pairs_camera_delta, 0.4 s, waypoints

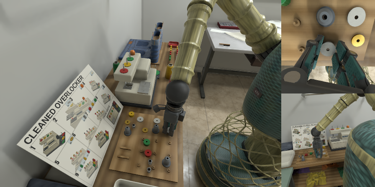R 136 165 703, 0 75 66, 45 -59 67, 31. Base. Camera 617, 0 -75 -66

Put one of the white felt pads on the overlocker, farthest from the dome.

position x=-53 y=-132 z=-40 grip=-3 | base forward=+0 left=+0 turn_left=+0.0
